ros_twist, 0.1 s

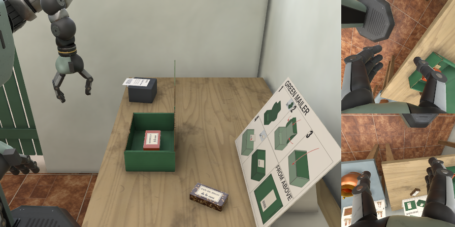R 372 -447 988, 8 19 -98, -8 98 19, 126, tips 0 -75 145, 23 74 147, 0 74 147, -23 74 147. L 334 86 961, 0 0 -100, 91 43 0, 72, tips 0 46 145, 23 -43 147, 0 -44 147, -23 -44 147. Base. Camera 717 -919 1465, -3 87 -50, 100 4 0

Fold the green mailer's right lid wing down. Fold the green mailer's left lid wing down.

right_twist: {linear: {x: 0.007, y: 0.018, z: -0.042}, angular: {x: 0.27, y: -0.12, z: 0.29}}
right_gripper: {position: 0.126}
right_thumb: {thumb_x: 0.000, thumb_y: 0.000, thumb_z: 0.000}
right_index: {index_x: 0.000, index_y: 0.000, index_z: 0.000}
right_middle: {middle_x: 0.000, middle_y: 0.000, middle_z: 0.000}
right_ring: {ring_x: 0.000, ring_y: 0.000, ring_z: 0.000}
left_twist: {linear: {x: 0.000, y: 0.000, z: 0.000}, angular: {x: 0.00, y: 0.00, z: 0.00}}
left_gripper: {position: 0.072}
left_thumb: {thumb_x: 0.000, thumb_y: 0.000, thumb_z: 0.000}
left_index: {index_x: 0.000, index_y: 0.000, index_z: 0.000}
left_middle: {middle_x: 0.000, middle_y: 0.000, middle_z: 0.000}
left_ring: {ring_x: 0.000, ring_y: 0.000, ring_z: 0.000}
cmd_vel: {linear: {x: 0.000, y: 0.000}, angular: {z: 0.00}}
